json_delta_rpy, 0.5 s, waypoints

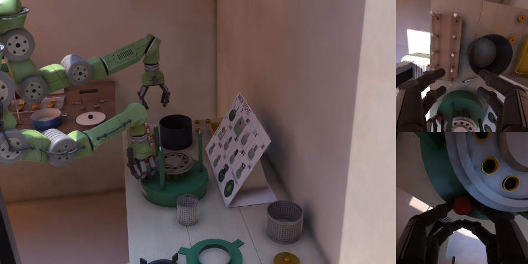R 459 77 78, 0 0 -100, 60 -80 0, 26, tips 19 -21 146, 18 22 146, -18 5 142, -18 -5 142. L 541 391 221, 0 0 -100, 99 13 0, 59, tips 18 37 147, 18 -38 146, -18 -38 146, -18 38 146. Base. Camera 458 -1354 1034, 13 87 -48, 99 -16 -2

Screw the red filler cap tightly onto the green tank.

{"right": {"position": {"x": -2.1, "y": 2.9, "z": 0.3}, "rotation": {"roll": 0.2, "pitch": -0.1, "yaw": -11.9}, "grip": 0.09, "thumb": {"thumb_x": -0.8, "thumb_y": 17.2, "thumb_z": -6.1}, "index": {"index_x": 0.0, "index_y": -26.2, "index_z": -10.0}, "middle": {"middle_x": 0.0, "middle_y": -14.1, "middle_z": -6.7}, "ring": {"ring_x": 0.0, "ring_y": 14.2, "ring_z": -6.7}}, "left": {"position": {"x": -0.2, "y": -0.2, "z": 0.2}, "rotation": {"roll": 0.1, "pitch": 0.0, "yaw": 0.0}, "thumb": {"thumb_x": 0.0, "thumb_y": 0.2, "thumb_z": 0.0}, "index": {"index_x": 0.0, "index_y": -0.7, "index_z": -0.3}, "middle": {"middle_x": 0.0, "middle_y": -0.8, "middle_z": -0.3}, "ring": {"ring_x": 0.0, "ring_y": 0.7, "ring_z": -0.3}}}
